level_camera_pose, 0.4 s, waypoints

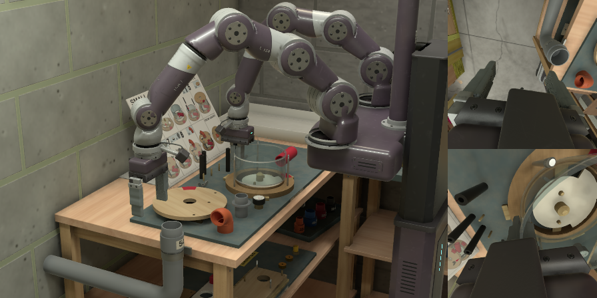R 42 802 2114, 0 100 0, 89 0 -45, 6. L -177 697 1564, 0 100 0, 47 0 88, 94. Base. Camera 876, 0 34 94, 100 0 0
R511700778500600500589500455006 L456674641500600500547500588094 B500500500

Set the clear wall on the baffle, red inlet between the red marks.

R511703778500600500589500455000
